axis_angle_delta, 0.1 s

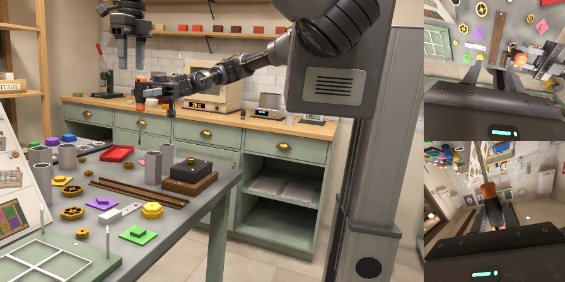R 541 -1 289, 26 96 -5, -97 26 0, 33. L 540 65 367, -1 0 -100, -26 -97 0, 54. Base. Camera 161 867 388, 18 -95 -24, -98 -20 7

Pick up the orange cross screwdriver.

right position: -0.1 0.0 0.0; rotation: -0.55 0.32 0.77 0.1; gripper: 0.1
left position: 0.0 -5.1 -1.1; rotation: -0.17 -0.99 0.00 0.5
base: 0.0 0.0 0.0
